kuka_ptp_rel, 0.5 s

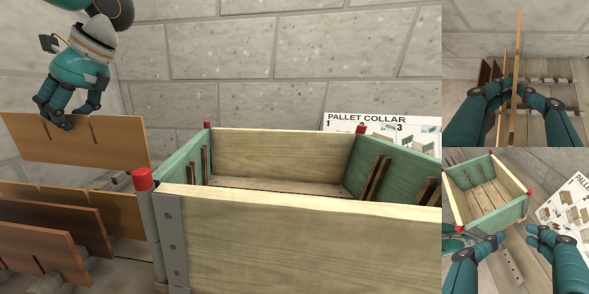R joints 45 120 -48 99 -23 58 -162, 407 -439 1100, 39 54 -74, 81 -58 0, 34, tips 0 -26 145, 12 25 147, -12 25 147. L joints 106 61 -97 95 -98 103 46, 495 338 1024, 2 60 -80, 99 -11 -5, 0, tips 0 8 144, 12 -9 146, -12 -8 146. Torso joints 481. Base. Head 3 20. Camera 201 5 1077, 94 5 -34, 5 -100 0

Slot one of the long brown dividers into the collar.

R: PTP_REL {A1 0.03, A2 0.05, A3 0.00, A4 -0.04, A5 0.08, A6 0.04, A7 -0.06}
R: GRIP(34.5)
L: PTP_REL {A1 8.94, A2 6.72, A3 4.21, A4 10.88, A5 -2.83, A6 -3.64, A7 -22.97}
